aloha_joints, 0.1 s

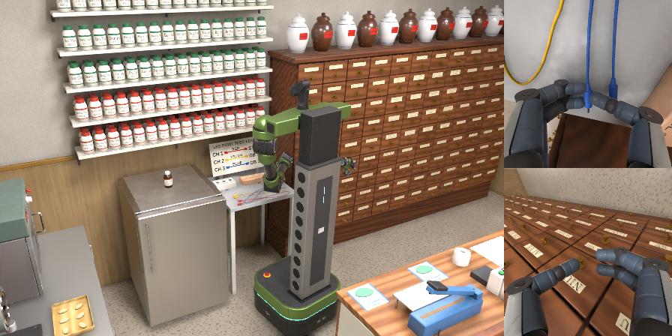R joints 69 -11 112 142 27 49, 223 -710 55, 17 -64 -75, 8 77 -64, 20, tips 0 -19 130, 12 18 131, -12 18 131. L joints -55 22 80 145 79 59, 461 -202 5, 4 -1 -100, 100 7 4, 4, tips 0 11 126, 12 -10 129, -12 -10 130. Torso joints 500. Base. Camera -1659 1605 1385, 73 -54 -41, -60 -80 0
[-0.955, 0.391, 1.396, 2.522, 1.384, 1.023, 0.03, 0.000, 0.011, 0.126, 0.012, -0.010, 0.129, -0.012, -0.010, 0.130, 1.208, -0.185, 1.960, 2.474, 0.468, 0.847, 0.16, 0.000, -0.019, 0.130, 0.012, 0.018, 0.131, -0.012, 0.018, 0.131, 0.500, 0.000, 0.000, 0.000]

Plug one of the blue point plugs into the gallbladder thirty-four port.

[-0.970, 0.345, 1.502, 2.492, 1.349, 0.976, 0.00, 0.000, 0.000, 0.120, 0.012, -0.001, 0.124, -0.012, 0.000, 0.124, 1.209, -0.185, 1.961, 2.474, 0.467, 0.847, 0.16, 0.000, -0.020, 0.130, 0.012, 0.018, 0.131, -0.012, 0.018, 0.131, 0.500, 0.000, 0.000, 0.000]
